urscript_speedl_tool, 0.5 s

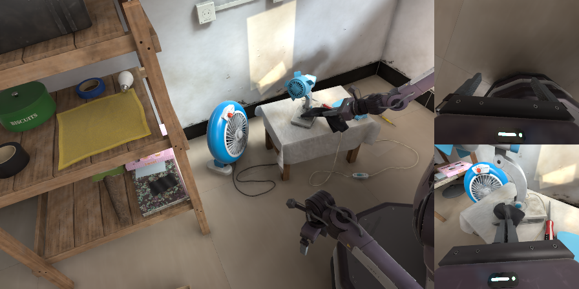R 373 905 1014, -74 50 45, 52 0 85, 4. L 201 976 467, 0 100 0, 65 0 76, 110. Base. Camera 1285, -9 71 69, 99 13 0

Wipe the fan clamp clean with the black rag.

speedl(in_tool([0.001, 0.043, -0.002, 0.05, 0.00, -0.03]), a=5) # right
rq_move(253) # right
speedl(in_tool([0.000, 0.000, 0.000, 0.00, 0.00, 0.00]), a=5) # left
rq_move(0) # left
set_base([0.000, 0.000, 0.000])
